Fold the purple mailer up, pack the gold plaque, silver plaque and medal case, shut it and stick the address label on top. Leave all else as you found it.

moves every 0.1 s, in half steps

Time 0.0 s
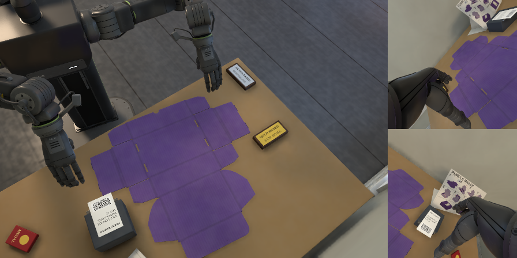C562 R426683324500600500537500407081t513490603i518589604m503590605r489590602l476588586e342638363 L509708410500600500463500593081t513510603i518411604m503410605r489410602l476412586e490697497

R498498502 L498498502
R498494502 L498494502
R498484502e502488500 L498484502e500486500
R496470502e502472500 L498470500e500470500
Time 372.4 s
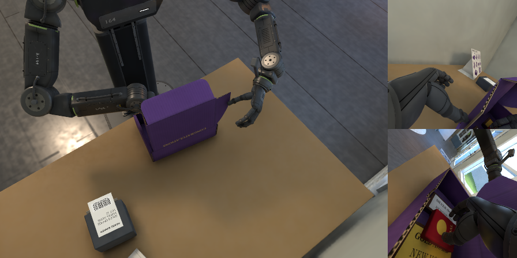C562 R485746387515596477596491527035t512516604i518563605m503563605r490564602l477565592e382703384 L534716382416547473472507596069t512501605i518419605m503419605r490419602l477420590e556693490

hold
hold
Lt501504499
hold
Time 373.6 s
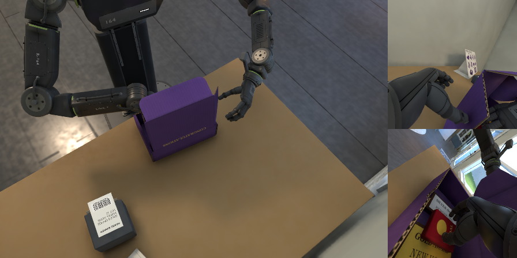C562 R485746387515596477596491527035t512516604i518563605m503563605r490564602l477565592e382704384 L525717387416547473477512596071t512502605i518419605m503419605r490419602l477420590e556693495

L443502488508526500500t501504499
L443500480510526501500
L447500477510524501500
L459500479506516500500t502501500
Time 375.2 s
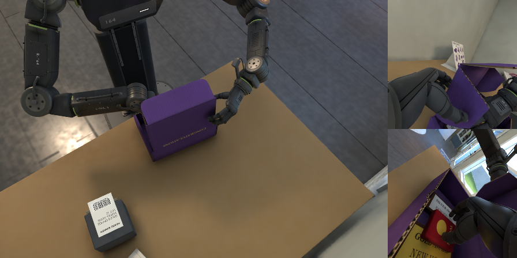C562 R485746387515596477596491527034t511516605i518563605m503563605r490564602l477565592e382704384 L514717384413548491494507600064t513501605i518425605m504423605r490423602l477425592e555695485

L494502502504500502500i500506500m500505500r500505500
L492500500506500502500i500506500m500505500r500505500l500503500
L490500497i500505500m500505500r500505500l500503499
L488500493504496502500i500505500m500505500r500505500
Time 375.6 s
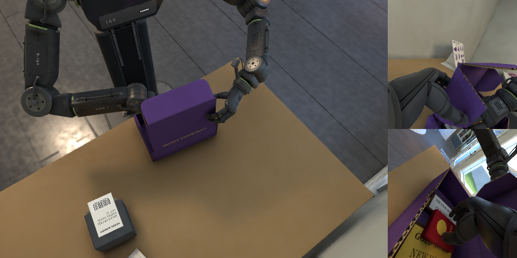C562 R485746387515596477596491527035t512516604i518563605m503563605r490564602l477565592e382704384 L513717385412547492494504600059t511503604i518433605m504430605r490429602l477431592e555695485

L487500489504492502500i500505500m500505500r500505500l500503500
L487500485506488502500i500505500m500505500r500505500l500505500
Rt509498501 L487500483506488502500i500505500m500505500r500505500l500505500
L489500483506488502500i500499500m500505500r500505500l500505500
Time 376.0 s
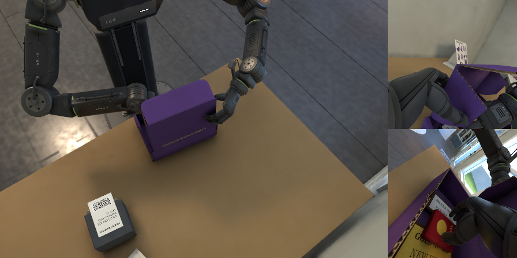C562 R485746387515596477596491527035t511516604i518563605m503563605r490564602l477565592e382704384 L511717382412546489488501599054t511504604i517438605m504436605r490436602l477436592e555694484

L491500483504488502500m500505500r500505500l500505500
L493500486504486502500m500505500r500505500l500505500
L495500488506484502500m500505500r500505500l500505500
L497500488506482502500m500505500r500505500l500505500e510480501
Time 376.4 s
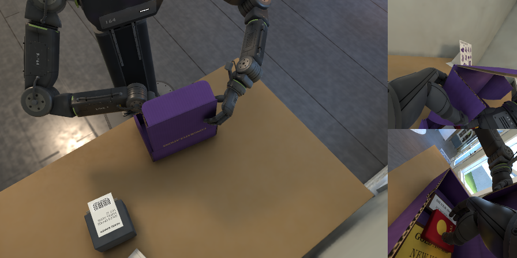C562 R485746387515596477596491527035t511516604i518563605m503563605r490564602l477565592e382704384 L510717380412545483480498598052t511504604i518435605m504443605r490442602l477443592e555694483

L501500488506482502500m500505500r500505500l500505500
L503500488504484502500t501499500m500505500r500505500l500505500
L503500490504486502500m500505500r500505500l500505500
L505500490506486502500m500505500r500505500l500505500
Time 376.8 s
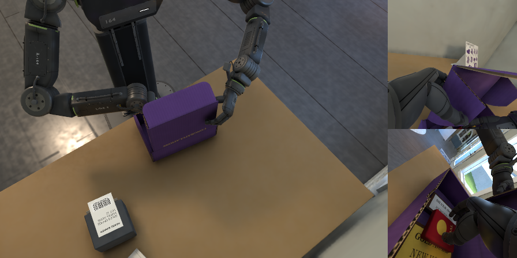C562 R485746387515596477596491527035t511516604i518563605m503563605r490564602l477565592e382703384 L511716378414544476471495596050t511505604i518435605m504449606r490448602l476449592e557691483

L505502490506488500500m500506500r500505500l500505500
L505502488506490500500m500506499r500505500l500505500
L505502488506492500500t502492502i500502500m500501499r500498500l501495500
L505502490506494502500t501488502i500504500
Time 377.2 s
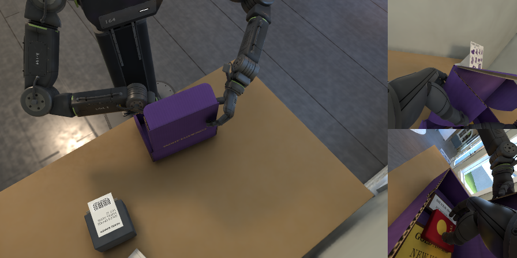C562 R485746387515596477596491527035t511516604i518563605m503563605r490564602l477565592e382704384 L512717376415545473465491593047t512503604i518436605m504452606r490451602l477450592e558689483

L505502490
L502502494t499492501m500502499l500498500
L500502496502500500500t499496500m500504498
hold
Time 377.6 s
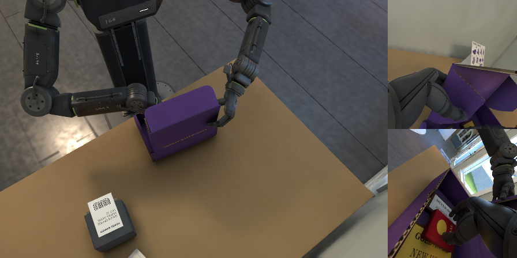C562 R485746387515596477596491527035t511516604i518563605m503563605r490564602l477565592e382704384 L512717376415544473465490593040t512498605i517439605m503451605r490449602l477447592e558689482

Rt509497501 Lt499496500i500501500l500501500
Lt499494500i500502499r500501500
Lt499492500i500503499m500504499
Lt500492500l500501500
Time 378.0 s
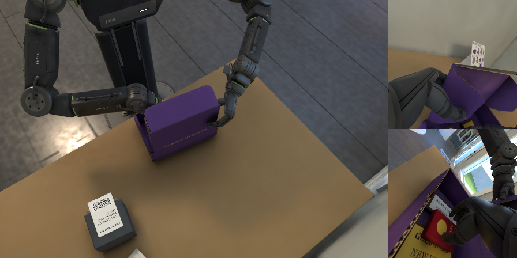C562 R485746387515596477596491527035t511516604i518563605m503563605r490564602l477565592e382704384 L512717376415545473465490593036t511496605i517442604m503452605r490449602l477448592e558689482

Lt500491500i500503500m500506499r500501500l500502500
Rt510497501 Li500504500m500507498r500503500l500503500
Lt500496499i500502500m500506499r500505500l500504500
Lt500495499i500504500m501508499r500507500l500507500
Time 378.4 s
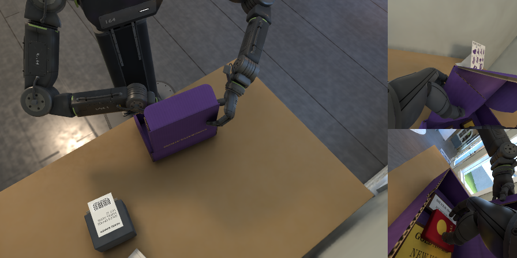C562 R485746387515596477596491527035t512516604i518563605m503563605r490564602l477565592e382703384 L512717376415545473465490593030t511493605i517445604m503455606r490453603l477451592e558689482

Lt500494499i500504500m501508499r500507500l500507500
Lt501493500
Lt501492500i500503500m500507498r500504499l500504500
Lt501491500i500503500
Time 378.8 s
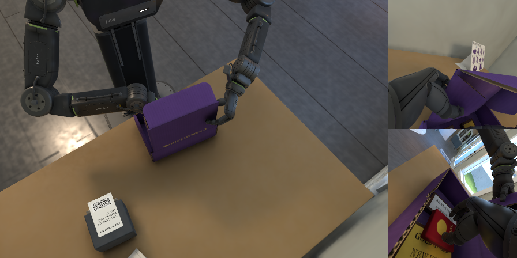C562 R485746387515596477596491527035t512516604i518563605m503563605r490564602l477565592e382703384 L512717376415545473465490593023t511490604i517449604m503460606r490459603l476458592e558689482

Lt501490499i500503499m500506497
Lt501490499i500503499r500502499
Rt510496501 Lt501493499
Lt500494499m501505498
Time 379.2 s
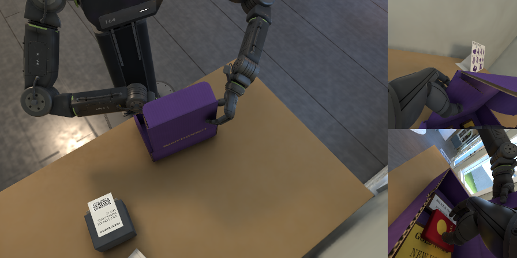C562 R485746387515596477596491527035t512516604i518563605m503563605r490564602l477565592e382704384 L512717375415545473465490593016t511485604i517453603m503461605r489460602l476459592e558689482

hold
Lt500494499
Lt500496500
Lt500492499i500504500l500501500
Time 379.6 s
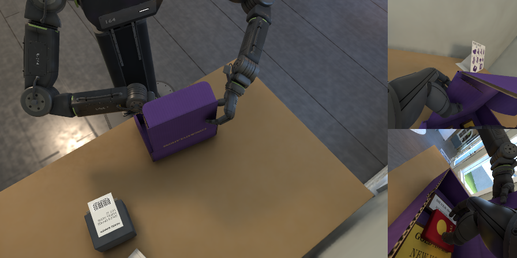C562 R485746387515596477596491527035t512516604i518563605m503563605r490564602l477565592e382704384 L512717375415545473465490593014t511484604i517453603m503462606r489460602l476459592e558689482

Lt500491499i500505500
L500500500t500496500i500502500m500502499
L502500504500502500500t500502500i500497500m500501500r500499500l500499500
L504500506t500504500i500495500m500499500l500498500
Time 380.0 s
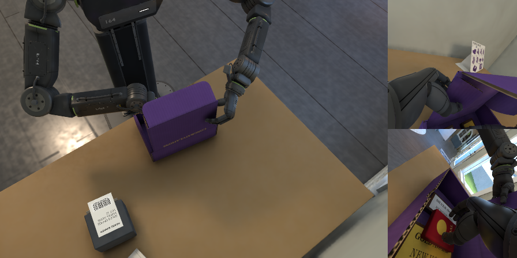C562 R485746387515596477596491527035t512516604i518563605m503563605r490564602l477565592e382704384 L512717376415545473465490593014t511484604i517455603m503461607r489459602l476460592e558689482

L503500508t500503499i500495500m500498499r500498500l500497500
L503500508500504500500t500502499i500496500m500498499r500498500l500497500
L503498510498504500500t500501499i500496500m500499499r500497500l500497500
L505498512496504500500t501504500i500490501m501491500r500490500l500489500
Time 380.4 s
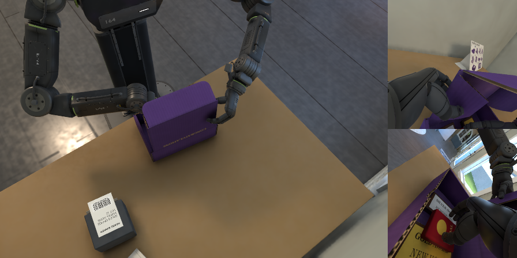C562 R485746387515596477596491527035t512516604i518563605m503563605r490564602l477565592e382704384 L513717377414545474467490594024t511490603i517450603m503456607r489456603l476456592e558689483

L505500514494504498500t502507501i500484502m500477498r499475500l500480500
L505500516494504498500t502513500i500480502m501469497r501473498l501476500
L505500514494504498500t503514500i500484501m501477498r501483499l500480500
L507500516496506498500t502511499i500492500m501490500r501491499l501487499
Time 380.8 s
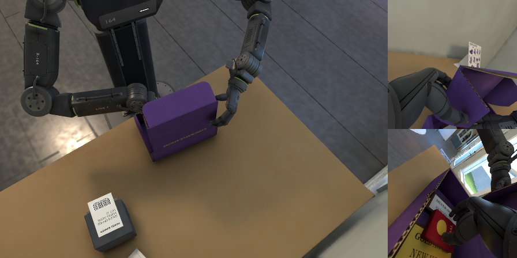C562 R485746387515596477596491527035t511516604i518563605m503563605r490564602l477565592e382703384 L514717381414545475469494595066t513505604i518427606m504425605r490428602l476428593e558689486

L513500519496508498500t502506499
L519500523494510498500t501501500i500499500l500497499
L522502525494510500500t499496501m499501500
L526502528496512500500t499494501l500499500
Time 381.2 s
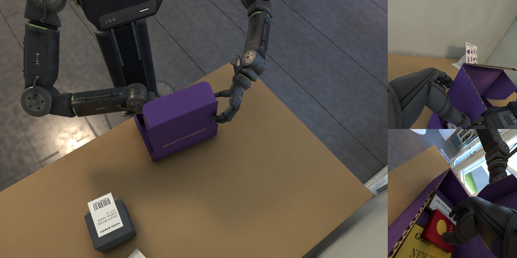C562 R485746387515596477596491527035t511516604i518563605m503563605r490564602l477565592e382704384 L517717385413545478474498597068t513506604i518426606m503425605r490426602l477424592e558690490

L528500528496512500500
L532500528496512498500t499495501
L532500528498512498500t499496500
L527502524498510500500t500495500
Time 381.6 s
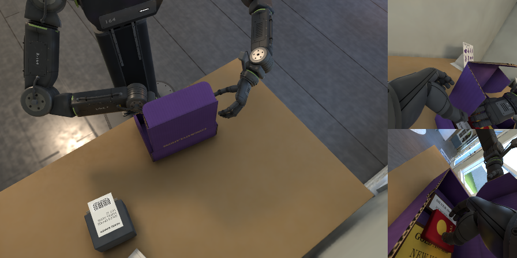C562 R485746387515596477596491527035t511516604i518563605m503563605r490564602l477565592e382703384 L523716390413546483481500598061t513499605i518426606m503426605r490426602l477424591e557690494

Lt500495500
hold
hold
hold
R488482501500500496500t510493501i500503500m500504500r500503500l500503500 L498498506491502487500t500502500i500498500m500498500r500498500l500498499
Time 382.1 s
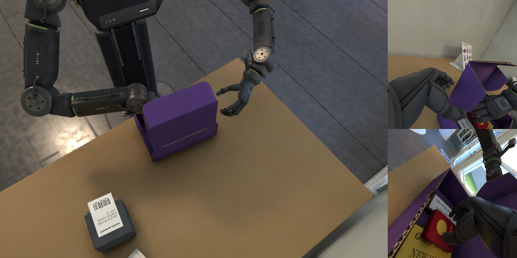C562 R485746387515596477596491527035t511516604i518563605m503563605r490564602l477565592e382703384 L524717392412545485483500599057t513496605i518426606m503426605r490426602l477424591e557690495

R478444507500502494500t510491501i500504500r500504500l500504500 L497498516479502477500
R453410513499502488500t509490500m500504500l500504500 L497496524472504468500
R429400516499500484500t496498500 L492494530468504466500
R403420506503498484500t492502499 L492494532468504464500l500501501e502484536
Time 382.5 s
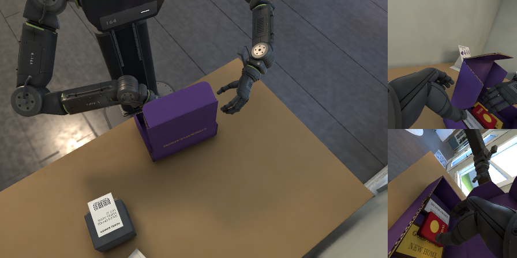C562 R479734389520595476596486526048t520507605i518567605m503568605r489568602l477570592e374700383 L524717394420556479486516598061t513497605i518424606m503424605r490424602l477422590e557688500

R390444489509496485500t493504499 L492496528468504464500e500486534
R381460475511494487500 L494498526468506464500l500501500e498490534
R378470466513494489500 L494500526468506466500l500499500
R378474460515496489500t499500500 L494500528468506466500
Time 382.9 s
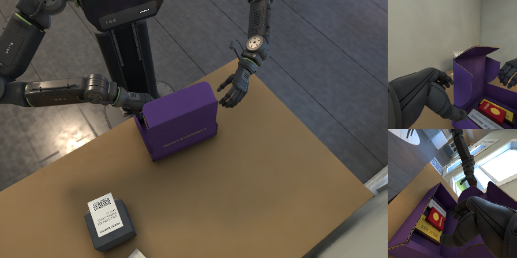C562 R460726386528594481593477528044t513511604i518567605m503568605r489568602l477570592e352686386 L524717398433567469494537593061t513498605i518424606m503424605r490424602l477423591e557686506

R383476453517502485500 L496496526470504468500l500500501
R390480437517510481500 L503478512481508483500l500501500
R397482421517518477500 L510458495494512500500
R412486408515522477500 L518436475507514518500l500498499
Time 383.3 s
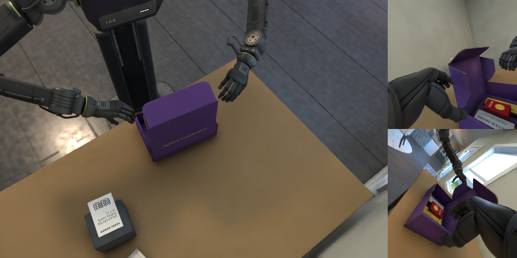C562 R441722377537592490591466522044t513511604i518567605m503568605r489568602l477570592e336671395 L524714401440571463503549587061t513498605i518424606m503424605r490424602l477425592e556686510

R432486402515524477500 L522422463514516531500
R472488396513520479500 L527414460520518535500
R511488390509518483500 L527410458520520537500l499497499e511504421
R537488386507516484500 L527410458520520537500e509500414
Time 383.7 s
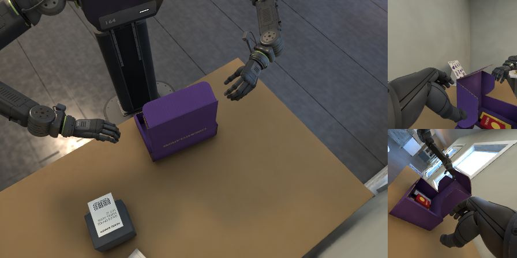C562 R435720359548588493588453508044t513511604i518567605m503568605r489568602l477570592e335671397 L528699394424561477504540591061t513498605i518424606m503424605r490424602l478425591e558687499

R547488391507516486500 L521414455522518537500
R535490424505510490500 L499430452528510534500
R518494463502506494500 L469450448534504526500
R505496490 L445470448539500520500
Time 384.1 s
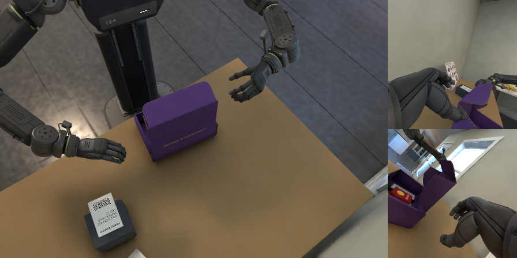C562 R441719345552585493585448501044t513511604i518567605m503568605r489568602l477570592e342678391 L530688387412547490505529596061t513498605i518424606m503424605r490424602l477424591e559686485

L429484447539500518500
L411500448537498518500
L401514452533498516500
L422514467521498509500
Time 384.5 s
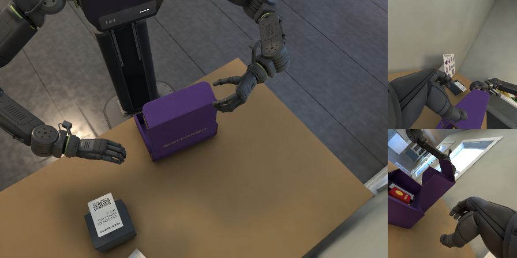C562 R441718344553585492585447500044t513511604i518567605m503568605r489568602l477570592e342679391 L515685377407536502503504600061t513498605i518424606m503424605r490424602l477423591e558686473

hold
hold
L498500504
L500500504500500500500
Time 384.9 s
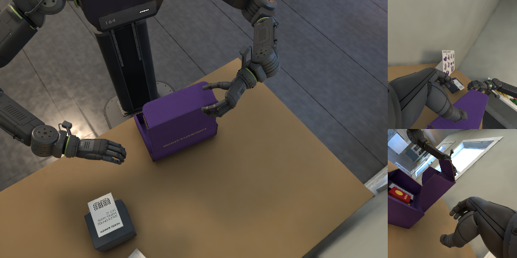C562 R441718344553585492585447500044t513511604i518567605m503568605r489568602l477570592e342678391 L509686375406535503503500600061t513498605i518424606m503424605r490424602l477423591e557687471

hold
hold
L495518512e501502510
L491534521
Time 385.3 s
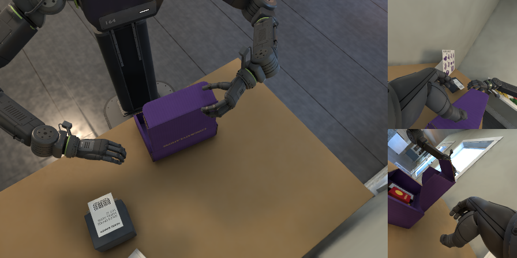C562 R441718344553585492585447500044t513511604i518567605m503568605r489568602l477570592e342678391 L509688376406535503503500600061t513498605i518424606m503424605r490424602l477423591e557687471

L488538529
L486528531
L486520531
L486518533
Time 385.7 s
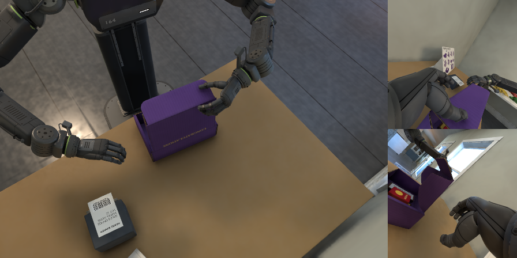C562 R441718344553585492585447500044t513511604i518567605m503568605r489568602l477570592e342678391 L506693381406535503503499600061t514498605i518424606m503424605r490424602l477423591e557688476

L484520537498500500500
L481524541496500498500t498500500
L479526545
L479526545494500498500
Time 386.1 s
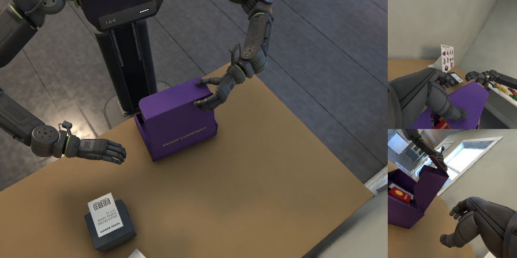C562 R441718344553585492585447500044t513511604i518567605m503568605r489568602l477570592e342679391 L504697386407536502502501600061t514497605i518424606m503424605r490424602l477423591e558689482

L481528545494502498500t497501499
L481530541492500498500
L482534539492502498500t497502499
L484534539492500498500
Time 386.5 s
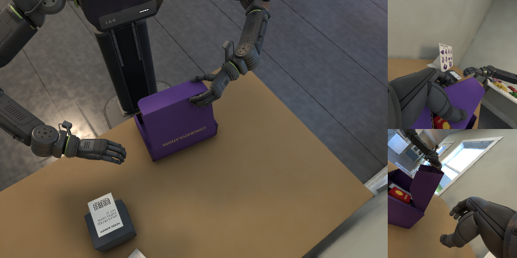C562 R441718344553585492585447500044t513511604i518567605m503568605r489568602l477570592e342679391 L500703394407537500502506600062t513498604i518424606m503423605r490423602l477423591e557690489

L484534539494502496500t497501500r500500501
L484534539494500496500t497500500m500501500e498500532
L484534535492502496500e496504528
L486532531492502496500e494506526
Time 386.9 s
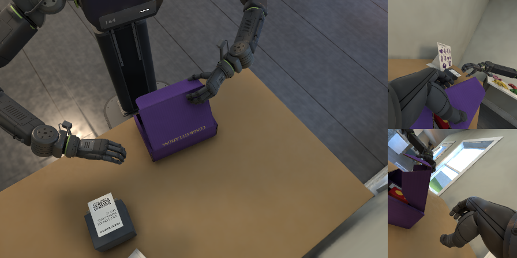C562 R441718344553585492585447500044t513511604i518567605m503568605r489568602l477570592e342679391 L497708400408539499503510599064t512500604i518424606m503423605r490421602l477423591e557691495

L491524521494502498500t498498500r499502500e495506516
Lr499503500e498504508
hold
L500502502500500500500t499497501l499498499
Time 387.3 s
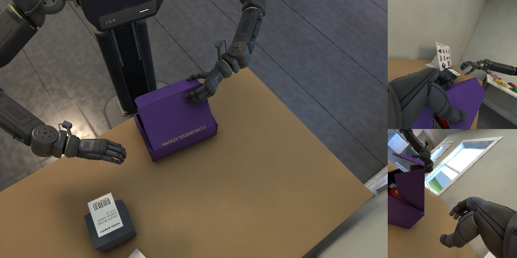C562 R441718344553585492585447500044t513511604i518567605m503568605r489568602l477570592e342679391 L497710402408540498503512599063t511499604i518424606m503424605r490422602l477423591e556692497

Lt500497501r498503500
hold
L498504506494500496500i500499500r499502500
L495512512483500491500t501494500i500501500m500502500l499498499
L493518520473500486500t501493500i500503500
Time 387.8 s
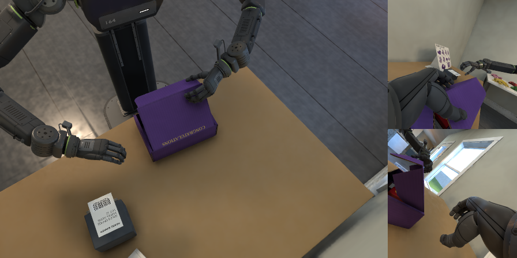C562 R441718344553585492585447500044t513511604i518567605m503568605r489568602l477570592e342679391 L496712403410543496504518598060t513496605i518424606m503425605r489423602l477424591e556692499

L491522523467500484500
L491524523465500484500t499494500i500503500r500502500
L489524523463500484500t499494500i500503500m500504500l500505500
L491520519469500486500t499496500i500502500l500505500
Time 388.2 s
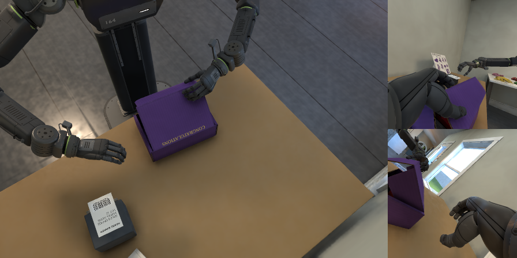C562 R441718344553585492585447500044t513511604i518567605m503568605r489568602l477570592e342679391 L495716406414549486506537593053t514492605i518428606m503426605r489423602l478428592e552696504

L493512514t498498500l500504500
Lm500503500l499496499
Lt498500500r500501500
L500500502
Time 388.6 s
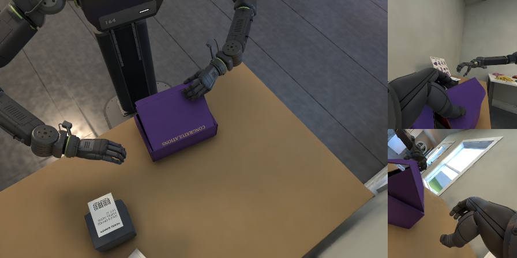C562 R441718344553585492585447500044t513511604i518567605m503568605r489568602l477570592e342679391 L494717407416551483507542591051t514492605i518428606m503427605r489425602l477426592e550698507

hold
R506498504t500497500i500503500m500503500r500503500l500503500 Lt499501500i500499500
R543498513500492502500t500492500i500509500m500508500r500509500l500508499
R587498525502484506500t500486500i500514500m500513500r500513500l500511497e557512455
R618498533501476508500t500486500i500514500m500514500r500514500l500511496e582516441
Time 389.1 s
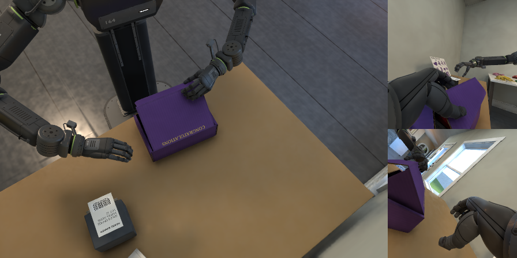C562 R448718346552585494585448504060t513503604i518576605m503576605r489576602l477578590e346680388 L494717407416551483507542591052t514493605i518428606m503428605r489425602l477425592e550698507

R630498538501474510500t500490500e594514438
R632498540501474510500e604514440 Lm500501500
R630502540501476510500e612512447
R628512542501476510500e617512455
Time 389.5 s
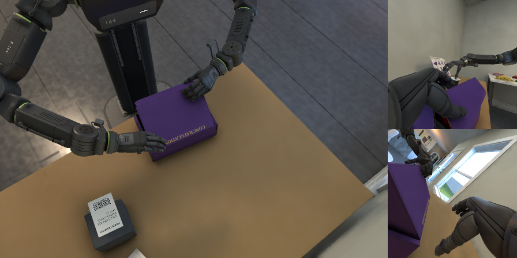C562 R470719353547588503587453516079t512493604i518585605m503585605r489585602l477585587e364683378 L494717407416551483507542591053t515493605i518428606m503428605r489425602l477425592e550698507

R628524544501478512500
R625532546501478514500
R623538546501480514500
R614550543499482516500
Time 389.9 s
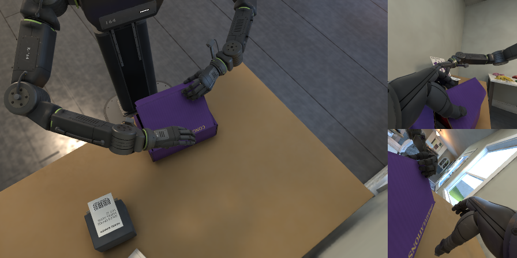C562 R489723359540591510587459526079t513493604i518585605m503585605r489585602l477585587e386685372 L494717407416551483507542591053t515493605i518428606m503428605r489425602l477425592e550698507

R602566542497484518500e628512504
R586586541493488520500e619514513
R572596539491492519500e607518523
R542576533493496516500
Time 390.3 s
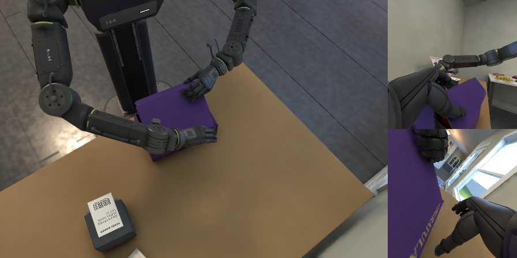C562 R507737367527596511589471536079t513493604i518585605m503585605r489585602l477585587e407688374 L494717407415551483507542591053t515493605i518428606m503428605r489425602l477425592e550698507

R514546529
R495522524498500502500
R489512521
R491506515
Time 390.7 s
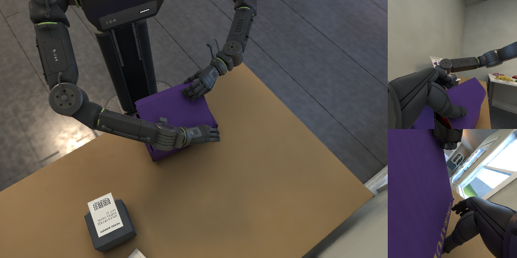C562 R509744371524597510589474537079t513493604i518585605m503585605r489585602l477585587e410690376 L494717407415551483507542591053t515493605i518428606m503428605r489425602l477425592e550698507

hold
R496500504
hold
hold
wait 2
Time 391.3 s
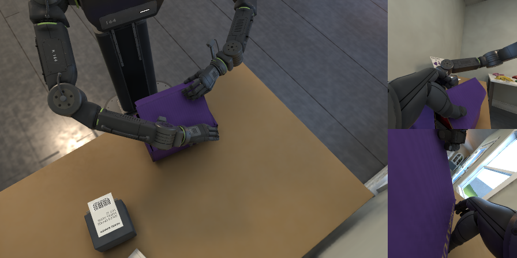C562 R508744372524597510589474537079t513493604i518585605m503585605r489585602l477585587e409690376 L494717407415551483507542591053t515493605i518428606m503428605r489425602l477425592e550698507

R496498500
hold
hold
hold
L502504496498496502500
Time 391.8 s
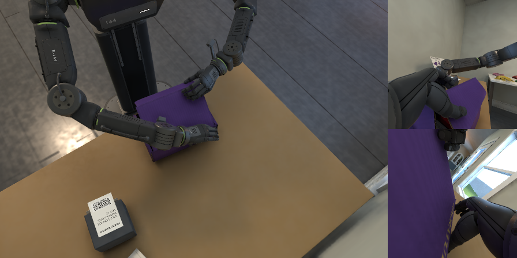C562 R508744372524597510589474537079t513493604i518585605m503585605r489585602l477585587e409690376 L494717407415551483507542591053t515493605i518428606m503428605r489425602l477425592e550698507

L505506490498494502500
L507510488500492504500
L507510488500492502500
L507510488502494502500
